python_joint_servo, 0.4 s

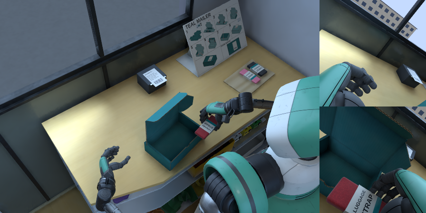R joints 44 34 -59 126 32 -80 50, 394 11 160, -5 12 -99, 91 42 0, 47, tips 15 16 124, 21 78 125, 4 78 125, -13 78 122, -27 76 109. L joints -20 35 30 97 111 -48 1, 433 401 141, 40 -86 -33, -91 -42 1, 48, tips 15 -15 124, 21 -78 126, 4 -78 125, -13 -79 122, -27 -81 110. Torso joints 300. Base. Camera -179 516 1205, 56 -26 -78, -43 -90 0
right.servo_j([0.772, 0.597, -1.033, 2.197, 0.558, -1.400, 0.871])
right.gripper.move(0.047)
right.move_thumb(0.015, 0.016, 0.124)
right.move_index(0.021, 0.078, 0.125)
right.move_middle(0.004, 0.078, 0.125)
right.move_ring(-0.013, 0.078, 0.122)
right.move_little(-0.027, 0.076, 0.109)
left.servo_j([-0.357, 0.607, 0.517, 1.686, 1.938, -0.837, 0.026])
left.gripper.move(0.048)
left.move_thumb(0.015, -0.015, 0.124)
left.move_index(0.021, -0.078, 0.126)
left.move_middle(0.004, -0.078, 0.125)
left.move_ring(-0.013, -0.079, 0.122)
left.move_little(-0.027, -0.081, 0.110)
torso.move(0.300)
base.move(0.000, 0.000, 0.000)

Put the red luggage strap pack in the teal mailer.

right.servo_j([0.800, 0.426, -1.099, 2.003, 0.480, -1.365, 0.868])
right.gripper.move(0.032)
right.move_thumb(0.015, 0.029, 0.122)
right.move_index(0.021, 0.071, 0.124)
right.move_middle(0.004, 0.075, 0.124)
right.move_ring(-0.012, 0.075, 0.122)
right.move_little(-0.027, 0.075, 0.109)
left.servo_j([-0.357, 0.607, 0.517, 1.685, 1.939, -0.838, 0.025])
left.move_thumb(0.015, -0.015, 0.125)
left.move_middle(0.004, -0.078, 0.126)
left.move_ring(-0.013, -0.080, 0.122)
